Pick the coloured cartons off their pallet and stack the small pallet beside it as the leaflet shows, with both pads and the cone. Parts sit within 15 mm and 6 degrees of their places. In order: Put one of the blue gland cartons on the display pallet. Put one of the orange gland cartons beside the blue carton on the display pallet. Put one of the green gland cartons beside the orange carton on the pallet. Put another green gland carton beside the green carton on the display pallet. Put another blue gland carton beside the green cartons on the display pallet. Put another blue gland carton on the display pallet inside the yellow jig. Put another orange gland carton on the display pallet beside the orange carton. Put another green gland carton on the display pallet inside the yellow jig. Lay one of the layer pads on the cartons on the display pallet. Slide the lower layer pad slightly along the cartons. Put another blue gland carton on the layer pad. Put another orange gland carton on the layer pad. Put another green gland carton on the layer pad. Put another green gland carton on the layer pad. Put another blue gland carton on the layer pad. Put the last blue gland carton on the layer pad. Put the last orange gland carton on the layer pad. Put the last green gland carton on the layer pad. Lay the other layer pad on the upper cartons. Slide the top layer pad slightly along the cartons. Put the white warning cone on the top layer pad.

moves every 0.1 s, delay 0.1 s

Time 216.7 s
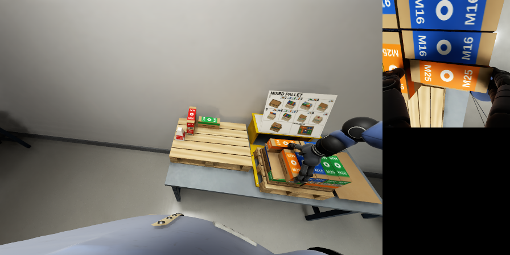C550 R643683333502599515487515402152t500396668i515603669m485603670e690553235

R500495504
R499492499
R499486498
R499480499t500499500e500494495
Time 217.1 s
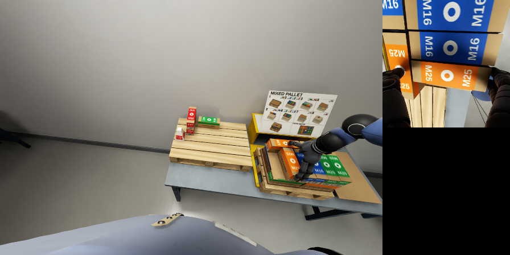C550 R643680334502599515487515402152t500395668i515603669m485603670e690552235

R499476500t500498499i500502499m500501499e501493495
R498475500t500498499i500503499m500502499e500493494
R498483499t500498499m500503499
Ri500502499m500502499
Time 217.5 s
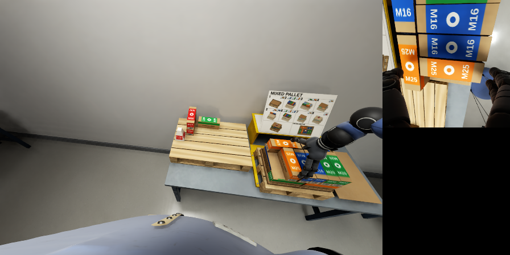C550 R643671334502599515487516402152t500393667i515605668m485605669e690548233

Rm500501499
hold
R498497500t500504503i500496503m500495503
R493488504t500512508i500489508m500489508
